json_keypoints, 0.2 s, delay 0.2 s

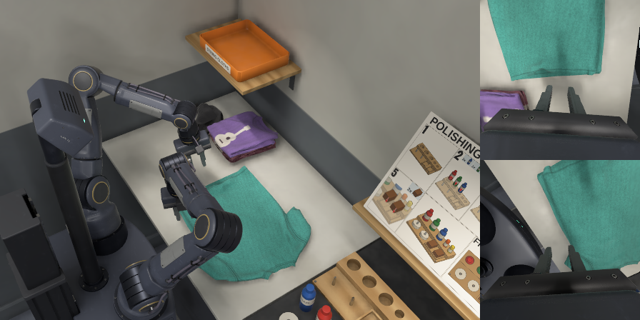R 282 -29 124, 8 -2 -100, 92 -39 9, 33. L 424 137 125, 13 -7 -99, -96 22 -15, 30. Base. Camera -161 -943 1404, 40 57 -72, 83 -55 3
{"right": {"points": [272.3, -26.3, 243.7, 258.3, -18.8, 121.9, 306.5, -39.5, 126.5]}, "left": {"points": [408.2, 146.4, 243.2, 399.8, 142.9, 120.9, 448.5, 132.0, 128.3]}, "base": [0.0, 0.0, 0.000]}

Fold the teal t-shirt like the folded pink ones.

{"right": {"points": [270.8, -104.8, 246.4, 249.6, -101.9, 125.4, 301.4, -110.7, 127.6]}, "left": {"points": [364.0, 136.8, 247.5, 345.2, 135.9, 126.1, 396.7, 131.1, 129.3]}}
